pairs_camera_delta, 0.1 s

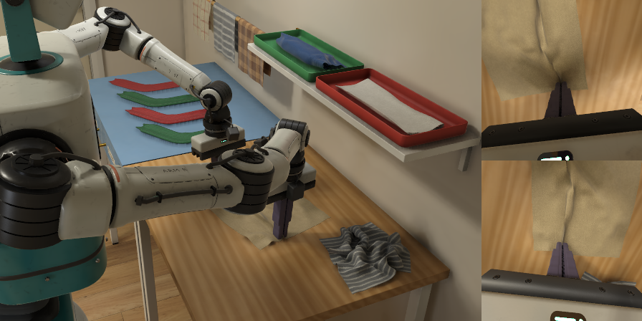R 90 162 1242, -5 83 56, 84 -27 47, 2. L -49 80 1384, 4 89 45, -81 29 -51, 2. Base. Camera 1554, 0 -87 -50

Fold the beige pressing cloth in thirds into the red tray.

R: position x=-5 y=-14 z=-12 rotation rx=-0.4 ry=-0.4 rz=-0.3 grip=+2 | L: position x=-5 y=-15 z=-11 rotation rx=-0.1 ry=-0.1 rz=+0.1 grip=-2 | base forward=+0 left=+0 turn_left=+0.0
